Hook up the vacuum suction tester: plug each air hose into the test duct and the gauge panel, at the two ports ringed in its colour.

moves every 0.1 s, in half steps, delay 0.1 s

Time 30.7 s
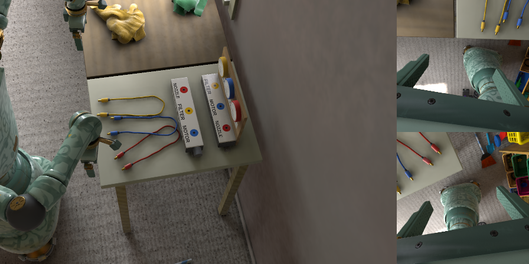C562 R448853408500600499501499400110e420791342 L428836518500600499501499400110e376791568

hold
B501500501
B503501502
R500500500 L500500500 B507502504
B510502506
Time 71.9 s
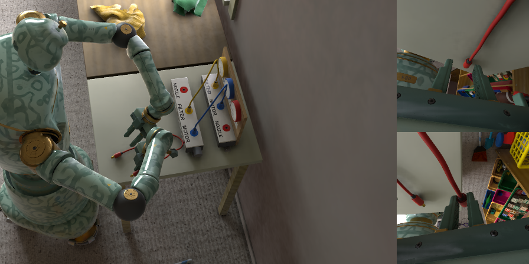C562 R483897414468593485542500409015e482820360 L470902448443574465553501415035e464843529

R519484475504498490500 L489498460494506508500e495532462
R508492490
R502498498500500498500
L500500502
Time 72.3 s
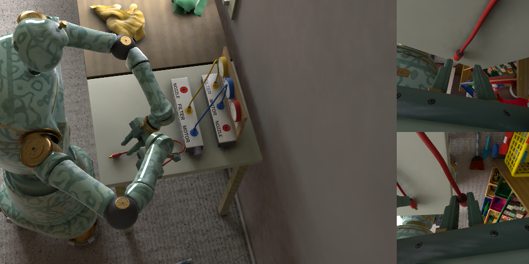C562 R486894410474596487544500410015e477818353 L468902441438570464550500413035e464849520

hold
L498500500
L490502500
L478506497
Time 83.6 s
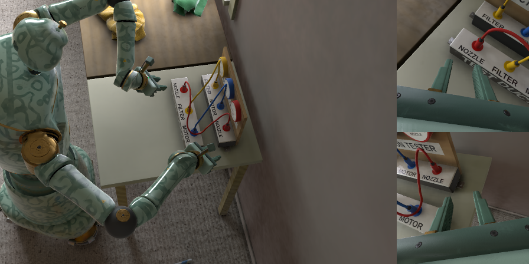C562 R551886433558564550566500424035e476832351 L500887506557572540558500418035e459808544

hold
hold
hold
hold
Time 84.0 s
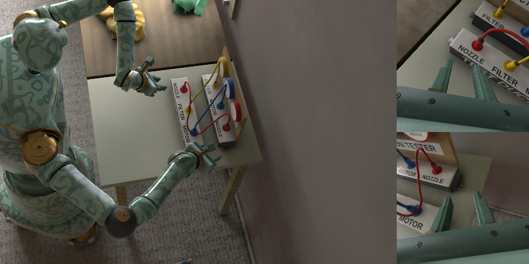C562 R551886433558564550566500424035e476832351 L500887506557572540558500418035e459808544

done
